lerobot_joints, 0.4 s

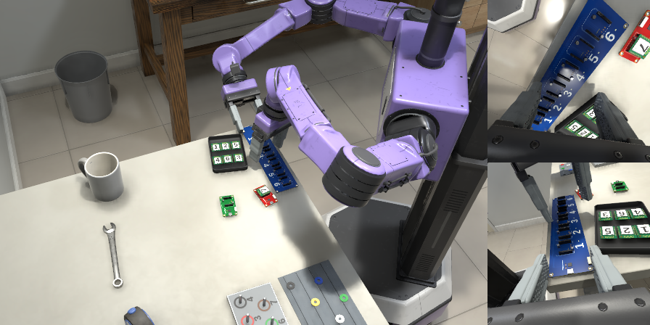R joints 91 16 78 71 140 81 -115, 461 106 18, -53 74 -40, 81 58 0, 59. L joints 144 55 50 130 -43 -94 60, 400 205 41, 13 6 -99, 52 84 12, 74. Torso joints 543. Camera 241 1136 1033, 15 -65 -74, -97 -24 1
{"right_j1.pos": 91.5, "right_j2.pos": 16.3, "right_j3.pos": 78.1, "right_j4.pos": 71.4, "right_j5.pos": 140.2, "right_j6.pos": 81.3, "right_j7.pos": -115.3, "right_grip.pos": 63, "left_j1.pos": 144.3, "left_j2.pos": 55.3, "left_j3.pos": 50.5, "left_j4.pos": 130.0, "left_j5.pos": -43.2, "left_j6.pos": -94.1, "left_j7.pos": 59.5, "left_grip.pos": 79, "t1.pos": 543.2}

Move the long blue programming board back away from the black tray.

{"right_j1.pos": 91.5, "right_j2.pos": 16.3, "right_j3.pos": 78.1, "right_j4.pos": 71.3, "right_j5.pos": 140.2, "right_j6.pos": 81.3, "right_j7.pos": -115.4, "right_grip.pos": 52, "left_j1.pos": 137.4, "left_j2.pos": 56.8, "left_j3.pos": 53.5, "left_j4.pos": 128.1, "left_j5.pos": -40.4, "left_j6.pos": -95.7, "left_j7.pos": 40.2, "left_grip.pos": 79, "t1.pos": 543.4}
